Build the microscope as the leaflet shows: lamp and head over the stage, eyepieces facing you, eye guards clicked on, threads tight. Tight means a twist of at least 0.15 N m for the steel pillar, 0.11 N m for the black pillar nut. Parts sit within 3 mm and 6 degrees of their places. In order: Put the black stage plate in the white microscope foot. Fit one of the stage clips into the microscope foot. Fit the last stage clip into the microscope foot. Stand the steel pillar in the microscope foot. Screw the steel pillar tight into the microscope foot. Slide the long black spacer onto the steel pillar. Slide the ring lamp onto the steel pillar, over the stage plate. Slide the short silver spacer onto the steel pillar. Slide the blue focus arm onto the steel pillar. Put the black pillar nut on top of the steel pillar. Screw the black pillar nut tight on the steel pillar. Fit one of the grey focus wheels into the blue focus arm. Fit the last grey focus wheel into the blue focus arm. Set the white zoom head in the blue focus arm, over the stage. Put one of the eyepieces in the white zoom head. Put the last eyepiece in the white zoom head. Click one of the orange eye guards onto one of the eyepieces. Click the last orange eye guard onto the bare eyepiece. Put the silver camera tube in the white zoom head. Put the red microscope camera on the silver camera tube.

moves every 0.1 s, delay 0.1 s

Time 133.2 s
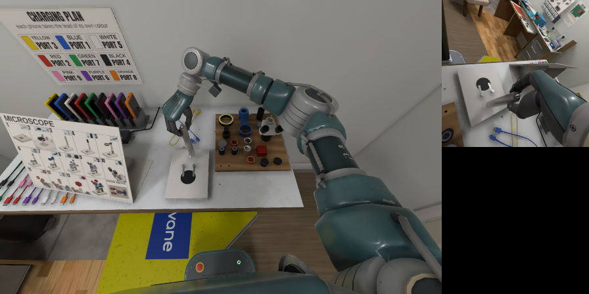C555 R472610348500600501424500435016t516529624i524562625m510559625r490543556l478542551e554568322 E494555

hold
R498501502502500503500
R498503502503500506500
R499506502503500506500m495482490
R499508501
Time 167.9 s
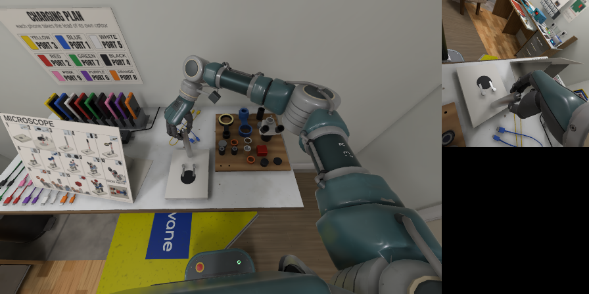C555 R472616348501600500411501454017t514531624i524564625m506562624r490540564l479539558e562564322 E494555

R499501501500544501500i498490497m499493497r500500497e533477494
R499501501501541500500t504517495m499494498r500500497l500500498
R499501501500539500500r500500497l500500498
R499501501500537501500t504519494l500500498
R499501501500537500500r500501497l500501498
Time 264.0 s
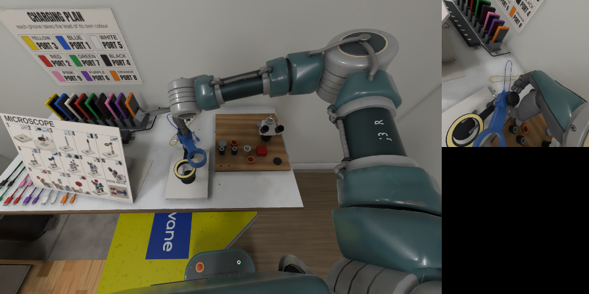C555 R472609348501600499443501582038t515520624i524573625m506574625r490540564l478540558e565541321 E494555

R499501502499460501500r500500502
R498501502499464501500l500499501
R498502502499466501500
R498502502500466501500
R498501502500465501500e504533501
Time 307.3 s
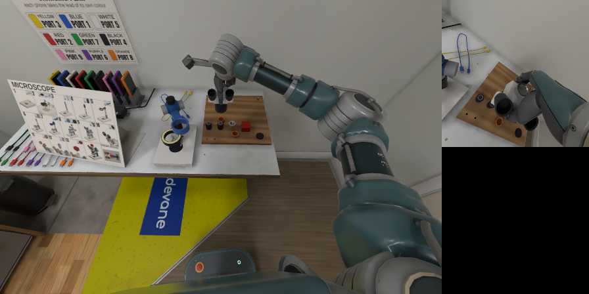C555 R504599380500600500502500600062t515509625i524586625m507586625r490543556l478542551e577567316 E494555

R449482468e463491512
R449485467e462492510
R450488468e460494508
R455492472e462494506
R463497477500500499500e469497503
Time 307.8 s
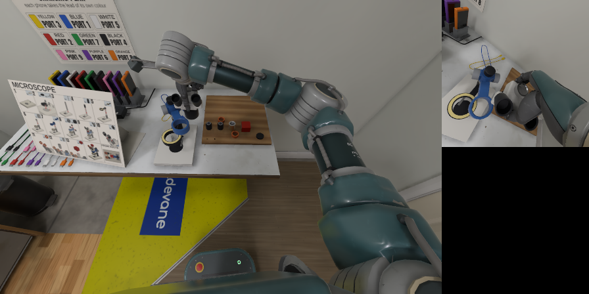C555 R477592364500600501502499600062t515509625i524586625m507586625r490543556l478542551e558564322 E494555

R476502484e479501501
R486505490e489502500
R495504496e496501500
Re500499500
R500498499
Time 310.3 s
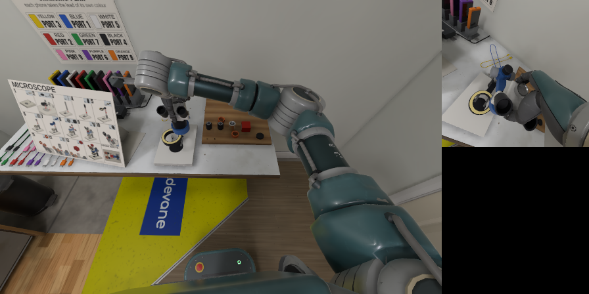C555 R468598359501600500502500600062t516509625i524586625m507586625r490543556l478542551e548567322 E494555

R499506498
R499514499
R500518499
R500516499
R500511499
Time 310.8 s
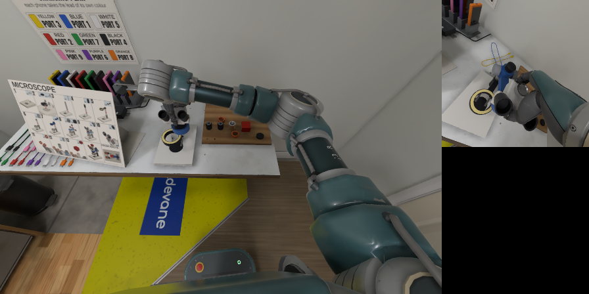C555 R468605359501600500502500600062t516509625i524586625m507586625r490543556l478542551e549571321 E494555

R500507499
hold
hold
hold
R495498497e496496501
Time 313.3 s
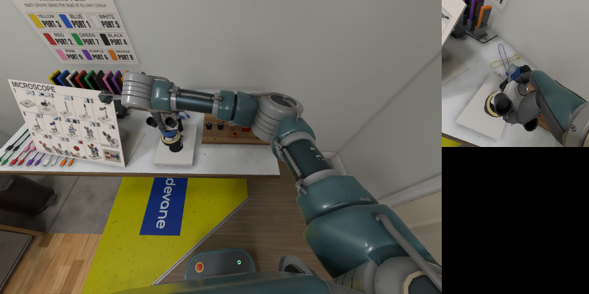C555 R457608357501600500502500600069t516505625i523589625m507589625r490543556l478542551e538571321 E494555

R500475498t500495500i500505500m500506500r500498506l500499504
R499480498t500498500i500501500m500501500r500499504l501497504
R500489499t500502500i500497500m500497500r500497504l501498504
Ri500496500m500497500r500498504l501499504
Ri500497500
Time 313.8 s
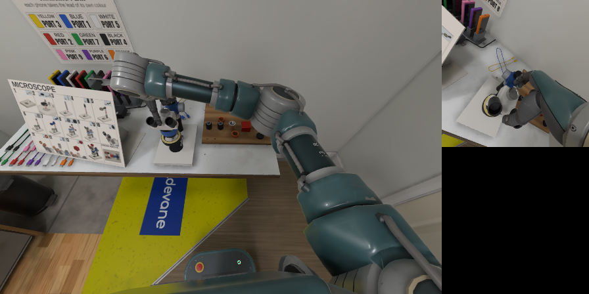C555 R457598357500600500502500600078t516501624i523593625m507593625r490539563l479539558e537566322 E494555

hold
R500499500t499505500i500498500m500497500r500501502
R503493502501499500500t499510500i500492500m500492500
R509488507501496500500t500513500i500488500m500488500
R522492517500491500500t500506500i500489500m500489500e527492503
R535501527499486500500t500504500i500495500m500495500
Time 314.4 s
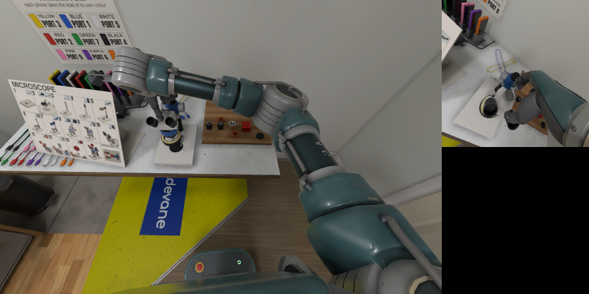C555 R460594359501600500497500600056t515512624i523582625m507583625r490540566l479539559e543564323 E494555

R542513533499483501500t500504500
R543523534500482501500t501519498i500492499m500492498r500500498l500500498
R540533532500483500500t500501500i500499500m500499500r499500500l500500501
R537539529500485500500r500500501l500500501
R531546525501487501500m500503501r500500501e526519489
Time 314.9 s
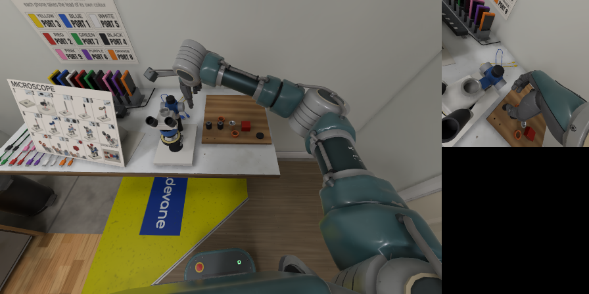C555 R481605377501600499467501594040t515521624i523576625m507577625r490540565l479539559e566571319 E494555

R525549520501489501500e518518490
R517548513500492500500e510518491
R510542507500495500500e503517494
R504531503
R501520500501499500500
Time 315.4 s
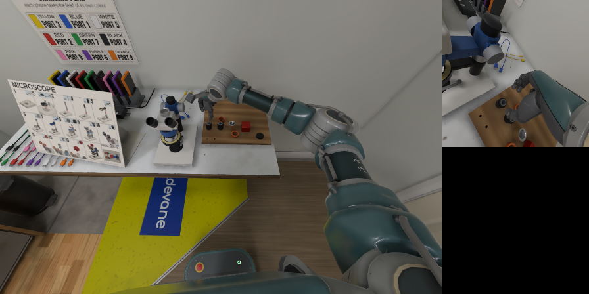C555 R492629385500600499452501588048t515515624i523578625m507578625r490540566l479539560e571580315 E494555

R499510499
hold
hold
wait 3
R498499499
hold
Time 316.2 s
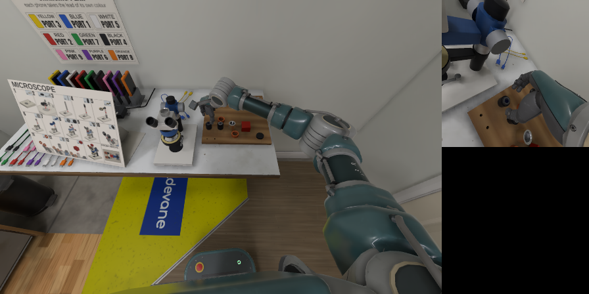C555 R492633385500600500452500588048t515515624i523578625m507578625r490540566l479539560e570581315 E494555

hold
hold
R500508499t500505500i500495500m500495500
R500515499
R499521499t500505500i500495500m500495500
R499522499t500504500i500495500m500495500
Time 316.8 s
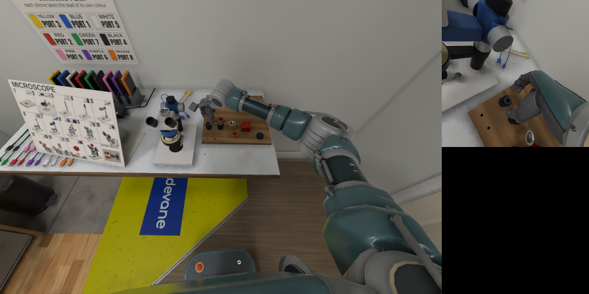C555 R492637385500600500452500588040t515519624i523574625m507574625r490540566l479539560e569584314 E494555

R499519499t500503500i500495500m500495500
R500514499t500503500i500495500m500495500
Rt500503500i500495500m500495500
R499502499t500504500i500495500m500495500
Rt500504500i500494500m500495500
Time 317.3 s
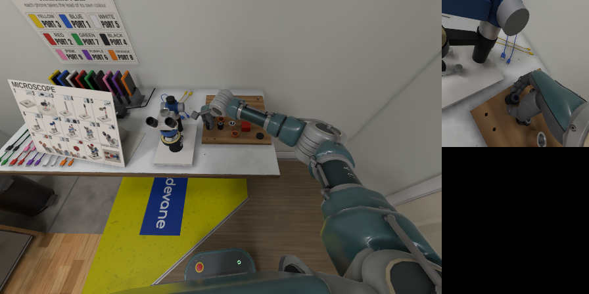C555 R492644385500600500452500588029t515523624i523567626m507567625r490540566l479539560e568587313 E494555

Rt500499500i500499500m500495500
Rt500506499i500497499m500497499r500500499l500500499
R500501499t501515496i499494497m499495497r500500497l501500497
Rt502522494i499491497m499493496
Rt502520494m499492496r500500497l501501497
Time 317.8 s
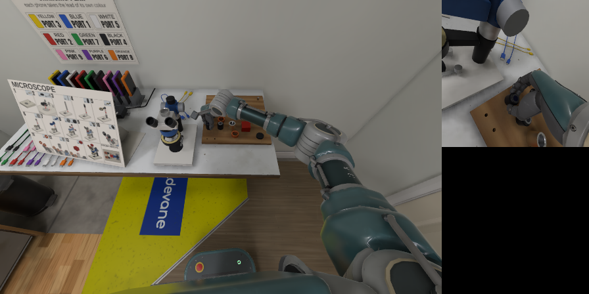C555 R492644385500600500452500588023t515526624i524564625m506564625r490540564l479539558e568587313 E494555

Ri499490498m500491497r500500497l501500497
Ri498489497r500500497l500500498
R499499499t501518495r500500497l500500498
R499492499
R499483499r500501497l500501498
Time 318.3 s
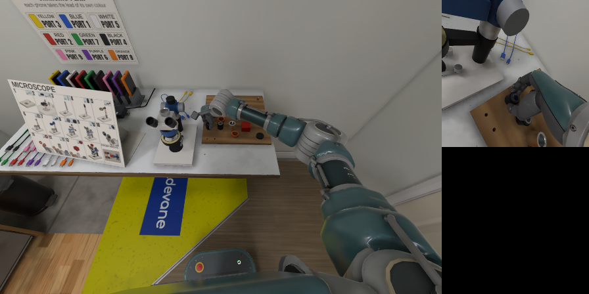C555 R492644385500600500452500588022t515527624i524564626m506564625r490540560l479539554e568587313 E494555

R499472499e504485505
R498464498e505481506
R496452495501500500500r499501499l500501499e506478506
R493444491502500500500e505476506
R489441486503500500500e503476506
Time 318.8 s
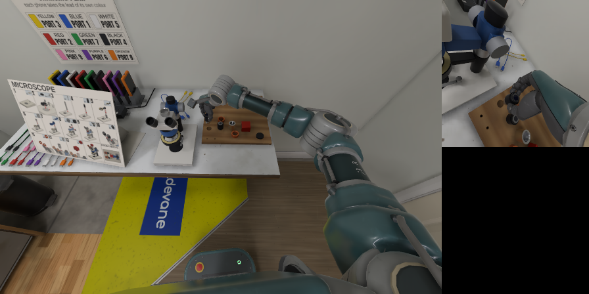C555 R491627384500600501452499588022t515526624i524564626m506564625r490541557l479541552e571579315 E494555

R485443482505500499500m500491496r500501499l500501499e498477507
R480446476507500499500e495478507
R475450471508500500500e492478507
R470457465509500500500e487482507
R466463461511500499500
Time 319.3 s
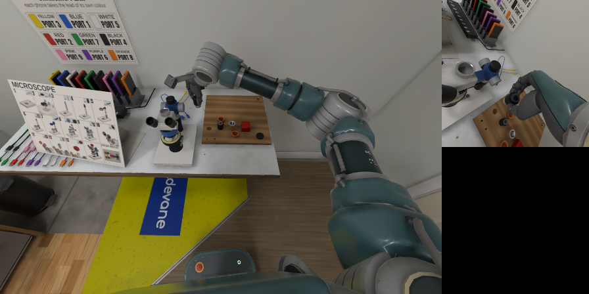C555 R481595373500599513452488587022t515526624i524564625m507564625r490542556l478542551e569565319 E494555

R462471457513500499500
R460479455514500499500
R458489453514500499500
R458496454514501500500e455494505
R462504460513501500500
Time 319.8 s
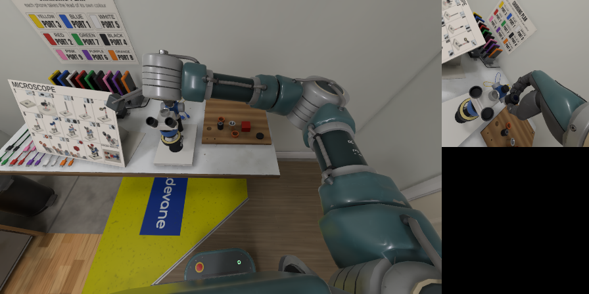C555 R462582353501594535452470582022t515526624i524564625m507564625r490542556l478542551e555562323 E494555

R469510469512500500500
R480514482508500499500
R489513492505500499500
R496508498
hold
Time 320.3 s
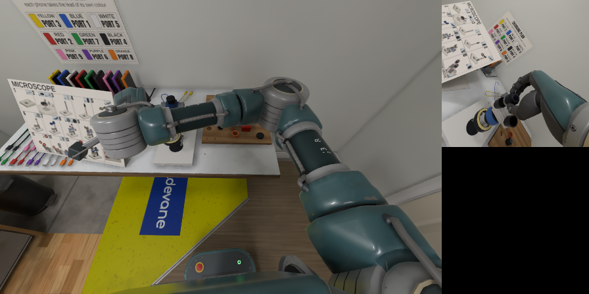C555 R448587340502585552453455576022t515526624i524564625m507564625r490542556l478542551e538563323 E494555

R500501499
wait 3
R500501499
R500502499
hold
hold
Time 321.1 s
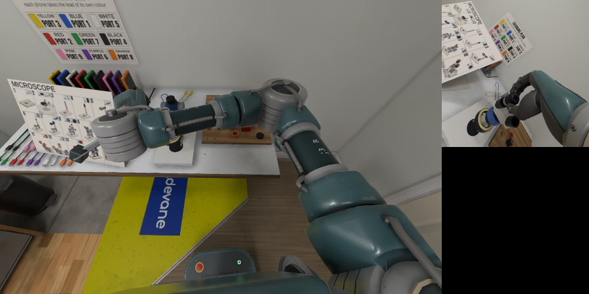C555 R448587340502585552453455576022t515526624i524564625m507564625r490542556l478542551e538563323 E494555

hold
R501504502500500501500
R501509504499499501500
R501510505
R500509505
R500509504
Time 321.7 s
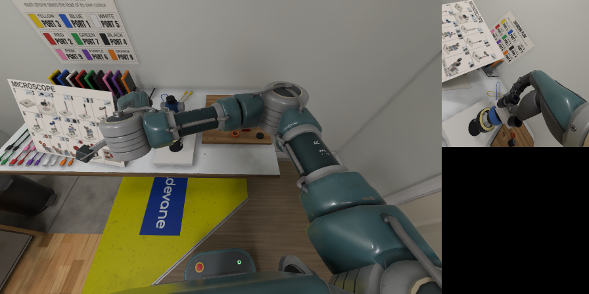C555 R448590342501586551452455576022t515526624i524564625m507564625r490542556l478542551e540565322 E494555

R500510504
R500507502
hold
hold
R500502500t501510498i499495498m500495498
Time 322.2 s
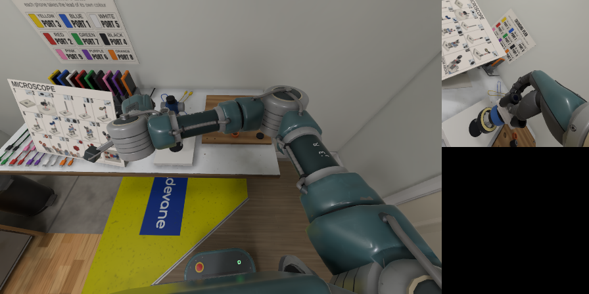C555 R448594344501586551452455576023t515526624i524564625m507564625r490542556l478542551e540567322 E494555

R500503501t501500500i500499500m500499500
Rt500499500i500501500m500501500
R500501500t500499500i500502500m500502500e499497500
R500492494t500499500i500502500m500502500e498492501
R501483489t500498500i500503500m500503500e497490501
R510482494498499500500t500491500i500510500m500510500r500500503l501498502e510490502
R521487505494497499500t500490500i500512500m500512500r500499504l500499503e526491502
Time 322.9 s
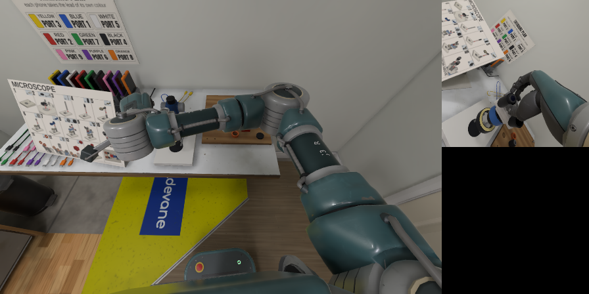C555 R449590342500586551452456576030t515523624i524568626m507568625r490542556l478542551e542564323 E494555

R536497521490495497500t500494500r500497504l501498505e546495500
R545508532488493496500r500499505l500499504e561498496
R550516538487491497500r500500504l500500502
R550520540487491498500r500501503l500500502
R548525540487492498500r500500502
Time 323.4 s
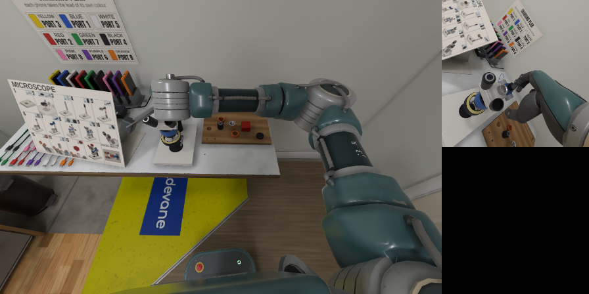C555 R471592356500594533441474576049t515515624i524579626m507578625r490540563l478540557e571564319 E494555

R546529539487492498500r500500502l500500502
R544533538488492498500
R542537537489492499500l501500501e520504490
R538543534490493500500
R534546531491494500500
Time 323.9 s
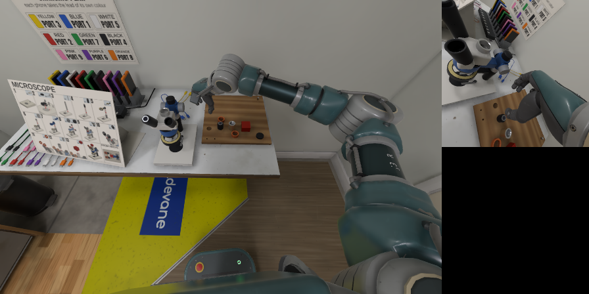C555 R493608374500599512430491571049t515515624i524579626m507579625r490540566l478540559e583566314 E494555

R525547522493495500500l500499501
R516543514495496500500
R508533507
R503522502499499499500
R500511499
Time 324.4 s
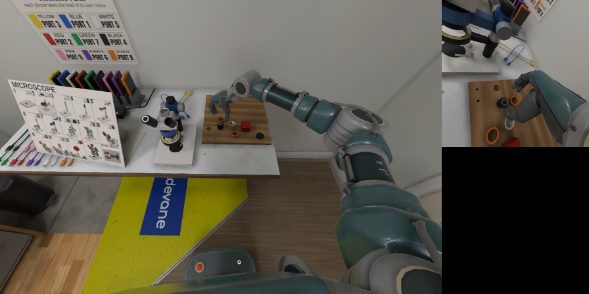C555 R506632385499600500425500566049t515515624i524579626m507579625r490540566l479539560e581576312 E494555

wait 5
R499500499
hold
hold
R499507499t500505500i500495500m499495500
R499514500
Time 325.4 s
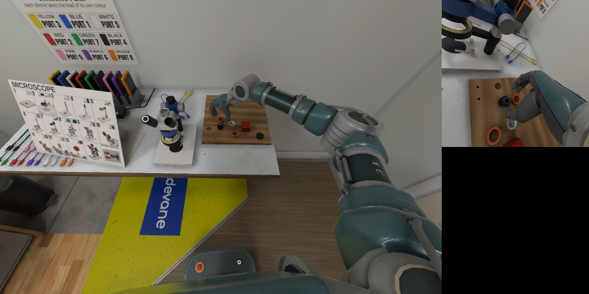C555 R506633385500600499425500566048t515515624i524579626m507578625r490540566l479539560e581577312 E494555

R499520499i500494500m500495500
R499521499501500500500t500504500i500494500m500495500
R499519499i500494500m500495500
R499514499t499504500i500494500m500495500e497503500
R499507499t499504500i500494500m500495500
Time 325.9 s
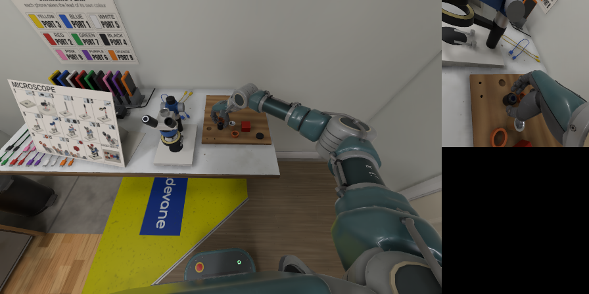C555 R506643385500600500425500566034t516521624i524569626m506570625r490540566l479539560e579581311 E494555

Rt500504500i500494500m500495500
R499501499t500504500i500494500m500495500
Rt500499500i500499499m500495500
Rt500502500i499497499m500499500
Rt501510498i499494498m500497498r500500499l500500499
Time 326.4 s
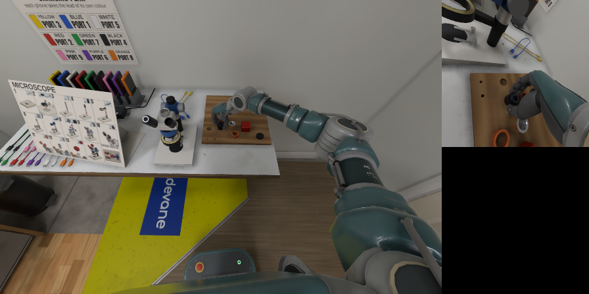C555 R506645385500600500425500566025t515523625i524564626m506563626r490540566l479539560e579581312 E494555

Rt502518496i499491498m500495497r500500497l501500497
Rt502516496
Ri498491498m500494498r500500497l501501497
Rr500500497l501501497
R500499499
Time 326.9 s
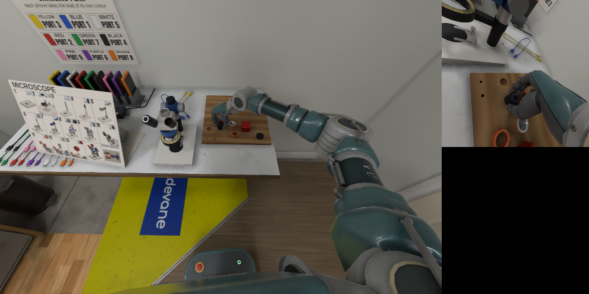C555 R506645385500600500425500566023t515525624i524563626m506563625r490540563l479539557e579581311 E494555

R500492499r500500497l500500498
R499482499
R497468496501501500500i499490497r500501497l500500498
R493458491502501500500t501515496m499493497l500501498
R487449483504501500500t501517495i498489496m499492497
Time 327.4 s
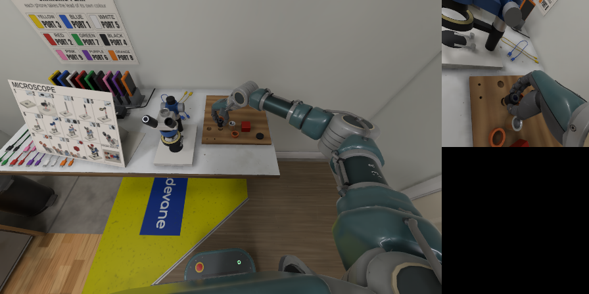C555 R505635384500600501425499566023t515525624i524563626m506563625r490541558l479540553e582576312 E494555

R481445475506501500500t502519495i498488496r499501499l500501499e512475501
R476446468508501499500t502521494m500491496l500501499
R472450464509501499500r500501499
R469454461510502500500m500492497r500501499
R467457458511502500500
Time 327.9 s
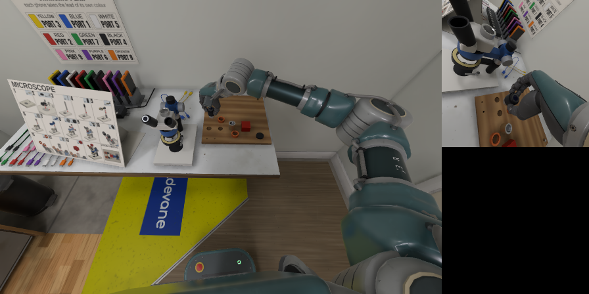C555 R493606369500599515427490567022t514526624i525562626m506562625r490542557l478542551e586565313 E494555

R465461455512502500500
R463464454513503500500
R461470454513503500500e463485516
R460476456514502500500
R464487464513502500500
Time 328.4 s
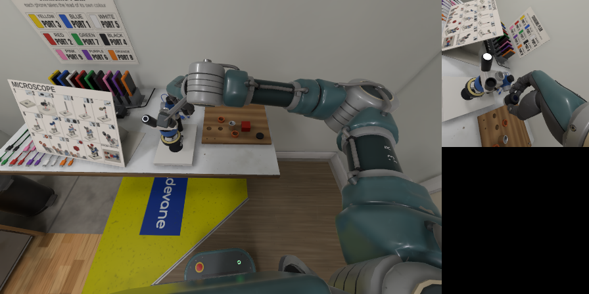C555 R474586347501592538430473566022t514526624i525562626m506563625r490542556l478542551e570558320 E494555

R471498474511502500500
R482508488507501500500t504521494i497488496
R491513499504501500500t504518495i497490496m500493497r500501499
R497510503t503515497i498491497m500495498
hold
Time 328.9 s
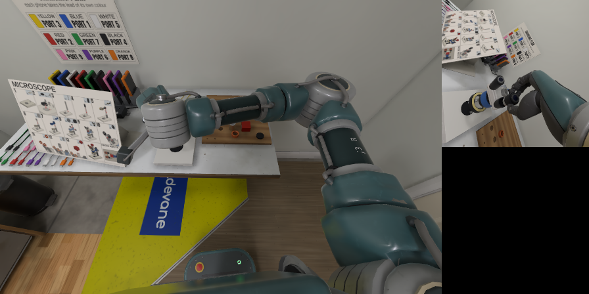C555 R464586339502586551432464564022t515526624i524563626m506562625r490543556l478542551e559560322 E494555

hold
hold
R500505501
R500509504
R500510505
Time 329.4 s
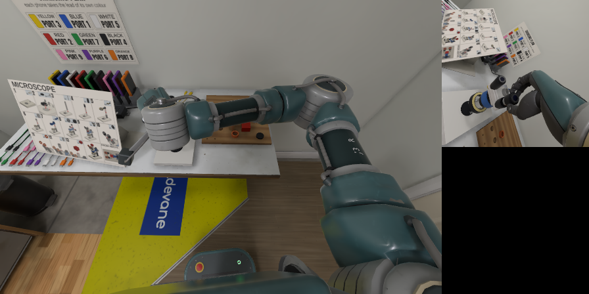C555 R463588340502586552432463564022t515525625i525563626m506562625r490543556l478542551e559561322 E494555

R500510505e502502499
R500510504e502502499
R500510504e502504499
R500507503e503501500
Re501499500
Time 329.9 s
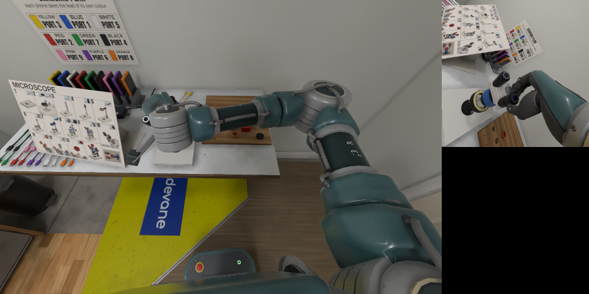C555 R464594343502586551432464564022t515525625i525563626m506562625r490543556l478542551e560563322 E494555

hold
hold
R499502500t501512497i498493498m500496498
R499503500t500504499i499498499m500499499
R500503500t500499500i500501500m500501500
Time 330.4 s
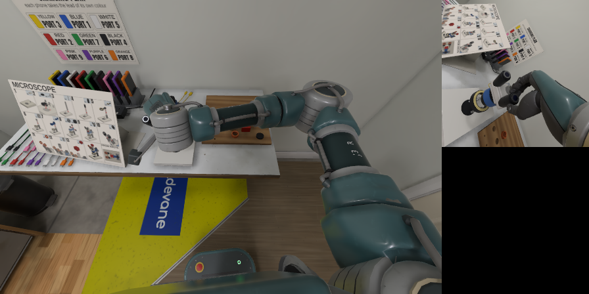C555 R463594344502586551432463564023t515525625i524563626m506563625r490543556l478542551e560564322 E494555

R500501499t500499500i500501500m500501500
R500492494t500498500i500502500m500502500
R500484490499500500500t500498500i500502500m500503500
R506484496497500501500t500495500i500507500m500507500r500499501l500499501
R514492509495502501500t500491500i500512500m500511501r500499502
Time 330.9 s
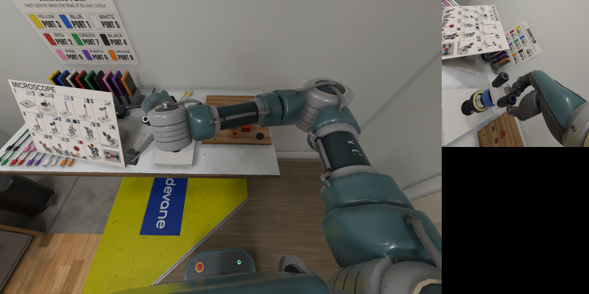C555 R464590341502586550432464564029t515522625i524566626m506566625r490543556l478542551e561561322 E494555

R525505527492504502500t500490500i500513500m500513501r500498506l501498505
R531517539489504503500t500495500i499509500m500509500r500499504l501499504
R535524546488505503500r500497504l501498504e537507488
R535528548488505502500r500498503l501499503e529505489
R534531548488505502500r500499503e523507490
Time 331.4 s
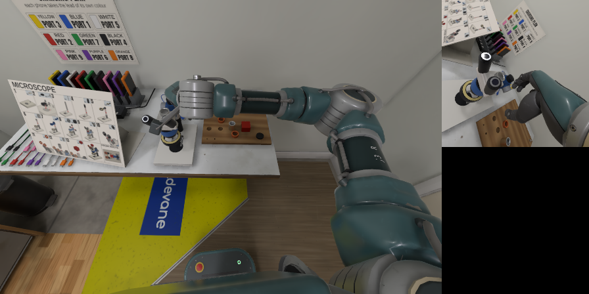C555 R479596359501594534439474575052t515513625i524581626m506580625r490540562l479539556e577564317 E494555

R533534548488505502500e516508492
R532535547489505502500r500500502l500500501
R531537545489505502500r500501502
R530540543490505501500l500500501
R527542541491505501500l500501501
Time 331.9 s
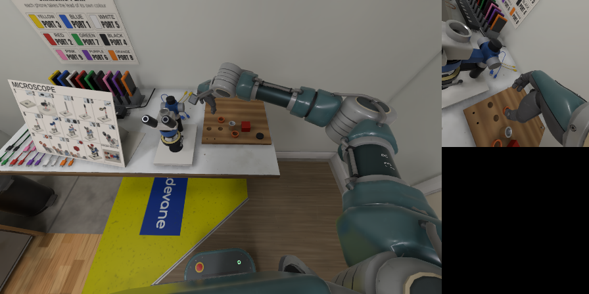C555 R497616384500599512447490584052t515513625i524581626m506580625r490540565l479538559e580569315 E494555

R521542533492504501500
R515539524494503500500
R508530514497502500500
R503521505499501500500
R501510500
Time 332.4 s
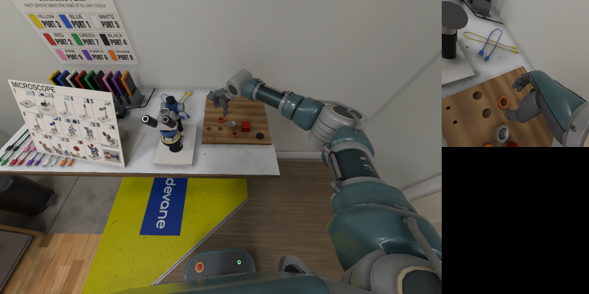C555 R507635398499600500452500588052t515513625i524581626m506580625r490540566l479539560e573576315 E494555

R499504499
hold
hold
R499507499t500503500i500497500m500497500e498499501
R499514499t500505500i500495500m500495500
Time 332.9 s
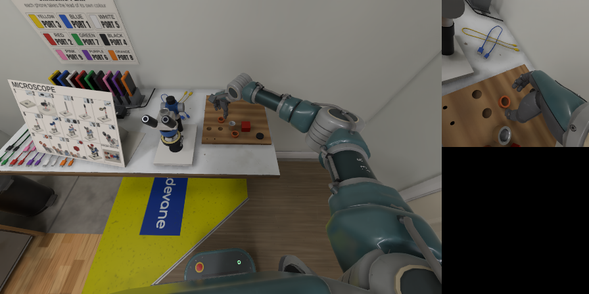C555 R507638398499600500452500588051t515514625i523580626m506580625r490540566l479539560e572577316 E494555

R499519499t500505500i500495500m500495500
R499521499t500505500i500494500m500495500
R499519499t500504500i500494500m500495500
R499514499t500505500i500494500m500495500
R500507499t500505500i500494500m500495500
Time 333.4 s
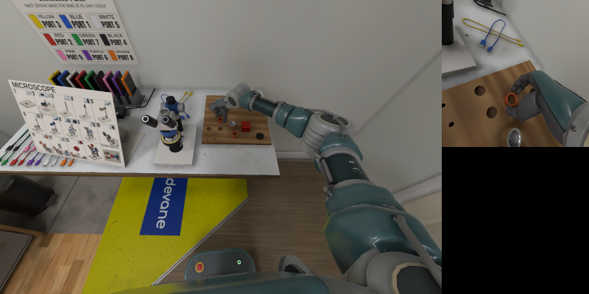C555 R507647398499600500452500588036t515520625i523571626m506572625r490540566l479539560e570580315 E494555

Rt500505500i500493500m500495500
Rt500505500i500493500m500495500
Rt500500499i500499499m500495500
R499501499t501511498i499494498m500497499
Rt503529491i498486495m500490495r500500497l500500498
